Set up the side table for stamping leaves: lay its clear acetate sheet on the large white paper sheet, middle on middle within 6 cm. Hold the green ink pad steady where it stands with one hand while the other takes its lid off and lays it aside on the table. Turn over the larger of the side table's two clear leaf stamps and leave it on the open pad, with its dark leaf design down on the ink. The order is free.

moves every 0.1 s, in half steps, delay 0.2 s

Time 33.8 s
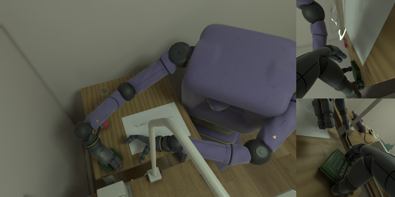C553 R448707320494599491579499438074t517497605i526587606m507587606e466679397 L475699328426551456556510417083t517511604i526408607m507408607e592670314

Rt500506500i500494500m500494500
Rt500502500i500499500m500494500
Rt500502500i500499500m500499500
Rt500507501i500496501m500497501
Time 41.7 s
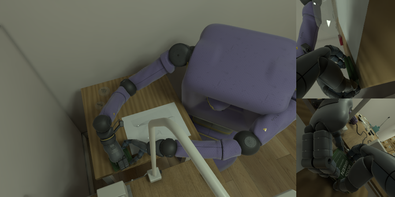C553 R459707321492599493552498415061t517503606i526579606m507579606e467686409 L468705326426552456556510418059t517494606i526419606m507419606e585669322

R500512502 L507488503
Lt508457488m500518499
hold
hold
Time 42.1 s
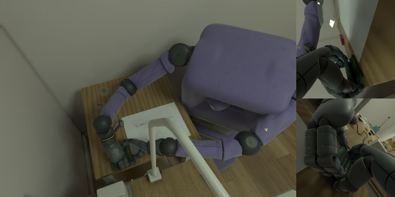C553 R459707321492599493552498415061t516503605i526579606m507579606e467686409 L468703326426551456556510418058t513493606i526419606m507419606e585668321

R500506502t505540492i500472495m500485499
R500502502t504533495i500478497m500488499
Rt504525498i500483499m500491500
R502502502t503519499i500487499m500493500
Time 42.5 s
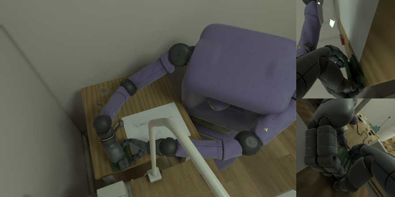C553 R459707321492599493552498415061t517503606i526580606m507580606e467686409 L468703326426551456556510418059t515493606i526419606m507419606e585668321

Rt503516500i500489500m500494500
Rt502514500i500490500
Rt502513500i500491500m500495500
Rt502512500i500492500
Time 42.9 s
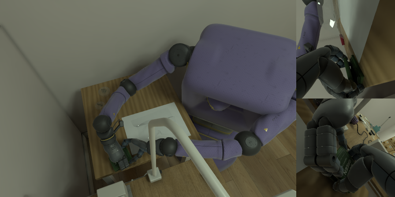C553 R459707321492599493552499415063t517502605i526580606m507580606e467686409 L468703326426551456556510418059t515493606i526419606m507419606e585668321

Rt502511501i500493500m500496500
Rt502510501 L507488505t508457488
Ri500494500 L512478508
L528476517
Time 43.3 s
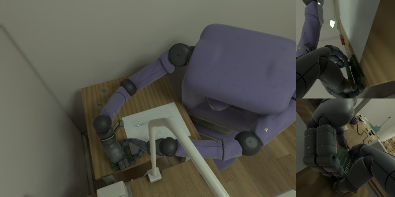C553 R459707321492599493552498415063t517501605i526580606m507580606e467686409 L468702326426551456556510418059t515493606i526419606m507419606e585668321

L543480527
Rt502510500 L556484528502502500500
Rm500497500 L570488526502508498500
L585494521500514498500
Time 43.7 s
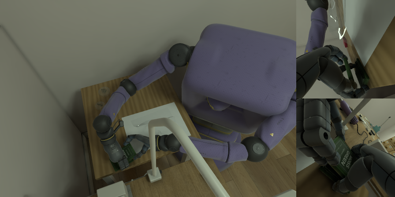C553 R459707321492599493552499415063t517501606i526580606m507580606e467686409 L474698330426551456556510418059t517494606i526419606m507419606e590669316

L596500511501520496500
L594508505503524495500
L586514503501522496500
L565522502501516496500
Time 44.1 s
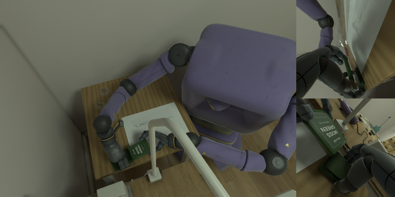C553 R459707321492599493552499415064t517501605i526580606m507580606e467686409 L492698333423554465546510412059t517494606i526419606m507419606e603673305

L535530502502510498500
L513530502
L504520501
L502510502
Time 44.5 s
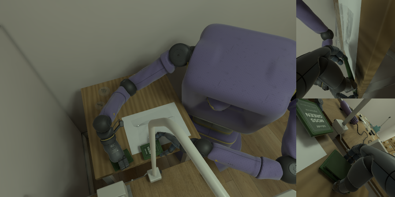C553 R459707321492599493552499415064t517501605i526580606m507580606e467686409 L503703333421556474537510408059t517494606i526419606m507419606e614670297

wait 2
L502498502
hold
Lt504475497i499519499m500510500
R502498502 Lt500498500i500502500m500501500
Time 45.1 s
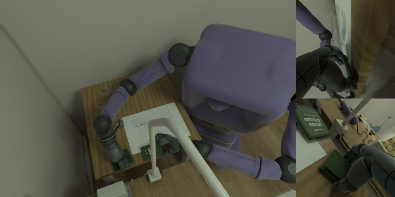C553 R459707321492599493552498415064t517501605i526580606m507580606e467686409 L504706333421556474537510408059t517494606i526419606m507419606e614671298

R498498500500498500500 Lt500502500i500498500m500498500
R492500499500492500500 Lt500503500i500496500m500496500
R486500501500486500500t500509501 Lt501511499i500491500m500491500
R478500500500482500500 Lt501517497i500489500m500491500
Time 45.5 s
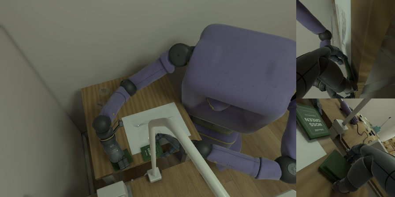C553 R459707321492599493553498416063t518501605i526580606m507580606e467686409 L503706333421556474537510408064t516497606i526417606m507417606e614671298

R473500499500480500500 Lt500511499i500493500m500495500
R471500499500476500500 Lt500504500i500498500m500502500
R471500499500476502500 Lt500498501i500504500
R473498499500478502500 Lt500497501
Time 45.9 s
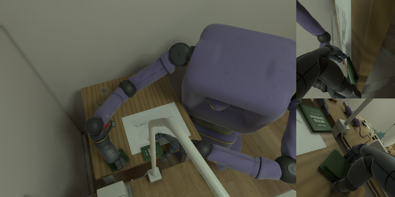C553 R454707321493599492565499424064t518501606i526580606m507580606e466684405 L503706333421556474537510408083t517511604i526408607m507408607e614671298

R478498500498482500500
R486498501498486500500
R492498501500492500500
Rt499509500
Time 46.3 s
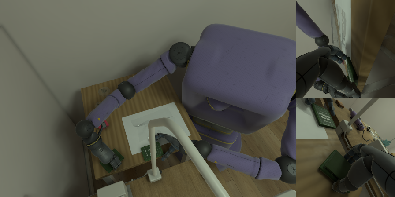C553 R448707320494599491575498434064t518501606i526581606m507580606e466680399 L503706333421556474537510408080t517508605i526412607m507412607e614671298

hold
hold
hold
hold
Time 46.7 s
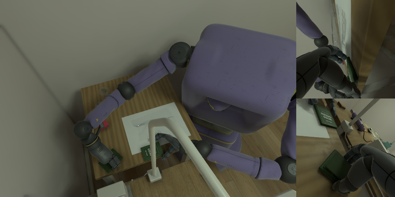C553 R447707320495599491577498436064t517501605i526580606m507580606e466678398 L503706333421556474537510408080t517508605i526412607m507412607e614671298

L500498502
hold
L502498502
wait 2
Rt500507500i500495500 Lt500503499i500496500m500496500
Rt500503500i500498500m500499500
Rt500499500i500501500m500501500 Lt500503499
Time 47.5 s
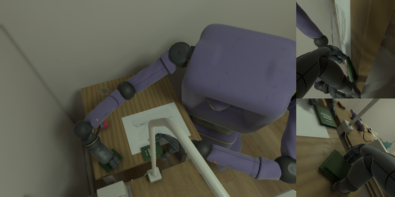C553 R447707320495599491577498436064t517501605i526581606m507580606e466678398 L503706333421556474537510408080t517508605i526412607m507412607e614671298

Rt500497500i500503500m500503500
Rt500495500i500505500m500505500
Rt500487498i500512500m500511500
Rt500490499i500513500m500509500
hold
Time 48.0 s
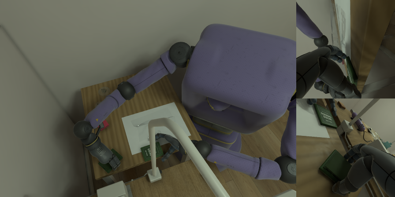C553 R447707320495599491577498436070t516498605i526583606m507583606e466678398 L503706333421556474537510408083t517511604i526408607m507408607e614671298

Ri500502500
Rt501501500i500499500
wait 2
R502494502 L502494502
R502476502 L503476504
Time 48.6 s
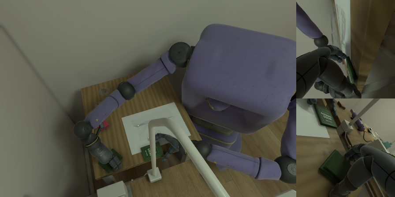C553 R447707320495599491577498436083t517489604i526592606m507592606e466678398 L503706333421556474537510408083t517511604i526408607m507408607e614671298

R501454506 L505452505
R498446533504500499500 L512432512505500505500
R493450564508502499500 L518422519508500511500
R487466586509502496500 L523424524511502514500
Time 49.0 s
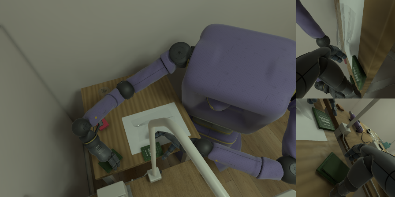C553 R447702321495599491577499436083t517489604i526592606m507592606e465677398 L503700333421555474537510408083t517511604i526408607m507408607e614668297

R487480596511502496500 L527432528513502518500
R486488600513504496500e488500565 L527436528515500518500
R486488600513504496500e489490571 L528438529515500518500
R486488600511502494500e488472577 L527438528513502518500
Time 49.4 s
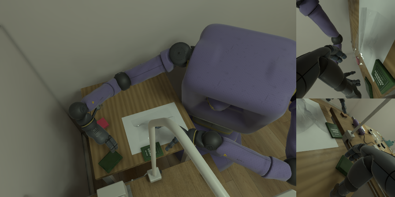C553 R444695340497600499576502435083t517489604i526592606m507592606e461675410 L508684338415548480535523409083t517511604i526408607m507408607e618669295

R486488600511502494500e492466577 L525440528513502516500
R484490601511504494500 L523446524513502514500
R482494599511506492500 L520456521510500512500
R480496599510510488500 L515466516508500511500
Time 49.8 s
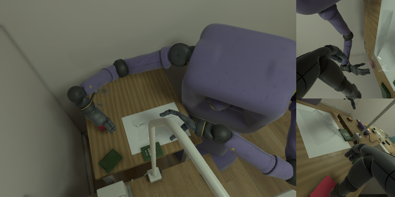C553 R441694359500600507574504433083t517489604i526592606m507592606e459670428 L513672344410541485531535411083t517511604i526408607m507408607e622676296

R480500599510512486500 L510476512505500507500
R478502600509512484500e505428560 L507484507
R475504598509514480500 L505492503500500502500
R475504598509516480500e507398525 Le500500500
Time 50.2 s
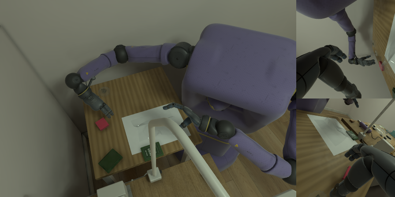C553 R436694384511598514569502428083t517489604i526592606m507592606e459660445 L516665347407535487528543414083t517511604i526408607m507408607e623680298

R476504602507516482500e506418509
R476502602505516483500
R480506591507514482500
R484504570506510487500
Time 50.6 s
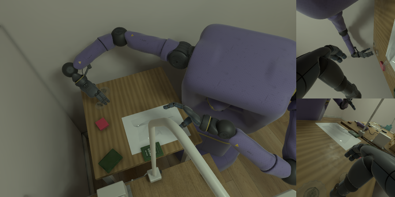C553 R429695405526595517560498420083t517489604i526592606m507592606e461639451 L516664347407534487528543414083t517511604i526408607m507408607e623681298

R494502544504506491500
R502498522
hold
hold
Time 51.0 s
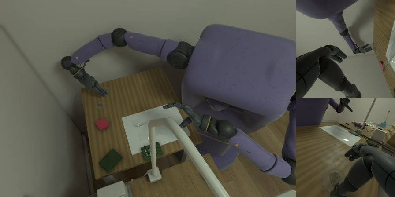C553 R426696418536591518554495416083t517489604i526592606m507592606e461640451 L516664347407534487528543414083t517511604i526408607m507408607e623681298

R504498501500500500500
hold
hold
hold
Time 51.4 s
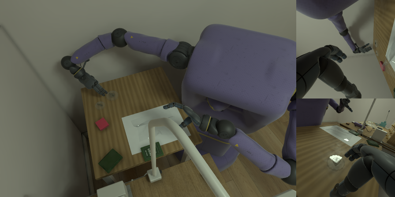C553 R426696418537591518554495416083t517489604i526592606m507592606e461640452 L516664347407534487528543414083t517511604i526408607m507408607e623681298

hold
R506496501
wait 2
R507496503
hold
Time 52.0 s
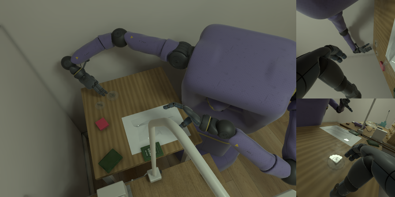C553 R426696418537591518554495416083t517489604i526592606m507592606e461640452 L516664347407534487528543414083t517511604i526408607m507408607e623681298

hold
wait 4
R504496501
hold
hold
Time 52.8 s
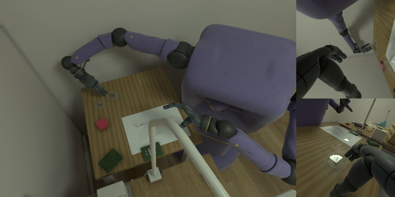C553 R426696418537591518554495416083t517489604i526592606m507592606e461640452 L516664347407534487528543414083t517511604i526408607m507408607e623681298

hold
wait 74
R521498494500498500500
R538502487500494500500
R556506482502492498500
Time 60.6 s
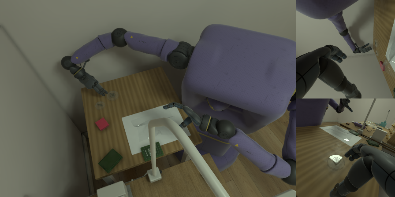C553 R426696418537591518554495416083t517489604i526592606m507592606e461640452 L516664347407534487528543414083t517511604i526408607m507408607e623681298

R565510480502490498500
R558516481502492498500
R544522486500494498500
R525528493 L502498502
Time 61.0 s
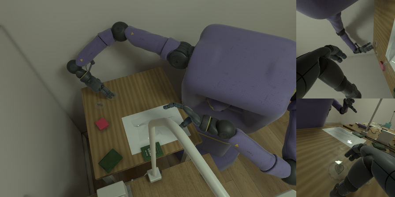C553 R436698414537591521559495419083t517489604i526592606m507592606e463631453 L516664347407534487528543414083t517511604i526408607m507408607e623681298

R512530498
R504522501
R502512502
hold
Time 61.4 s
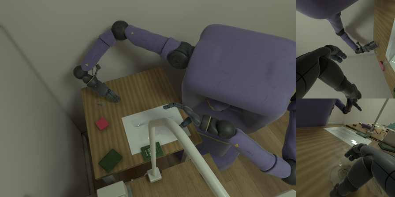C553 R442705412537590522561495421083t517489604i526592606m507592606e463632453 L516664347407534487528543414083t517511604i526408607m507408607e623681298

hold
hold
hold
hold
R500496502
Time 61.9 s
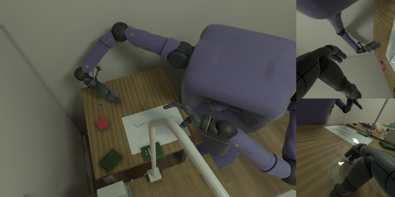C553 R442707412537590522561494421083t517489604i526592606m507592606e462633453 L516664347407534487528543414083t517511604i526408607m507408607e623681298

hold
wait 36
Rt499518502i500488500m500488500
hold
Rt500516501i500488500m500488500
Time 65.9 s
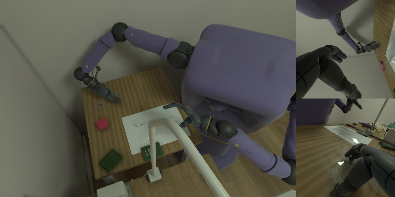C553 R442707412537590522561495421083t517490604i526592606m507592606e462633453 L516664347407534487528543414083t517511604i526408607m507408607e623681298

Rt500497500i500488500m500488500
Ri500488500m500501500
Ri500488500
Rt500503500i500499500m500501500
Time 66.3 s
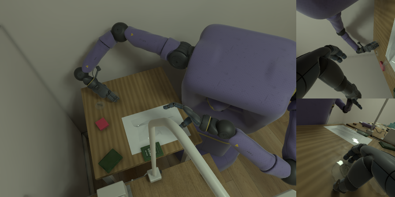C553 R442707412537590522561495421062t517500606i526578607m507578607e462633453 L516664347407534487528543414083t517511604i526408607m507408607e623681298

Rt500512501i500495500m500499500
Rt500519501i500490499m500496500
Rt500522500i500486498m500493499
Rt500520500
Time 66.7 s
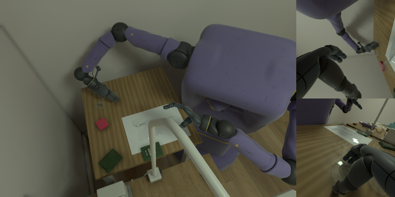C553 R442707412537590522561495421061t517500606i526577607m507577607e462633453 L516664347407534487528543414083t517511604i526408607m507408607e623681298

Rm500492499
hold
hold
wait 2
R506470499
